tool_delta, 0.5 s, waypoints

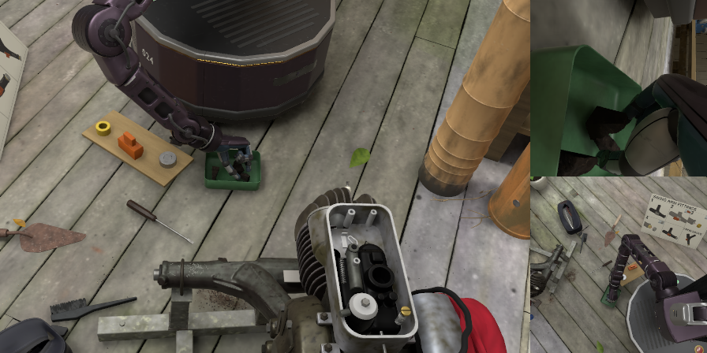R 60 1019 869, 46 79 -41, 67 0 74, 14, tips 13 20 104, 13 56 106, 6 37 57, -8 34 51, -18 34 45. Base. Camera 1041, 8 76 64, 99 -11 0

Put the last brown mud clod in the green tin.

R471490470500500500501t500501500i500501500m500500503r500499503l500498502 B500500500
